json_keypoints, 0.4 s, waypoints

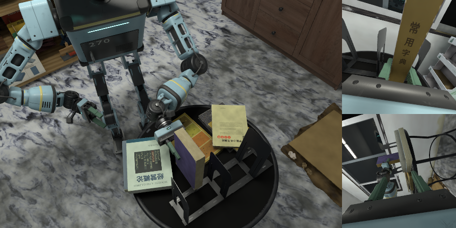R 363 -146 65, 84 54 -1, 0 -1 -100, 66. L 705 113 165, 97 18 -18, 19 -98 0, 36. Base. Camera 1188 -82 1100, -57 19 -80, 35 94 -3
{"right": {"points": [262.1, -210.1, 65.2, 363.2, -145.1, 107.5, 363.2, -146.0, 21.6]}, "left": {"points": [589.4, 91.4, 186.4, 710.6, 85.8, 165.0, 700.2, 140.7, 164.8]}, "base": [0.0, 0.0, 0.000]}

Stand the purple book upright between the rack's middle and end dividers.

{"right": {"points": [262.7, -211.8, 65.3, 362.7, -145.1, 107.7, 362.8, -145.9, 21.8]}, "left": {"points": [648.2, 102.1, 161.5, 765.9, 113.7, 138.8, 762.2, 133.4, 138.4]}, "base": [-0.2, -0.5, 0.000]}
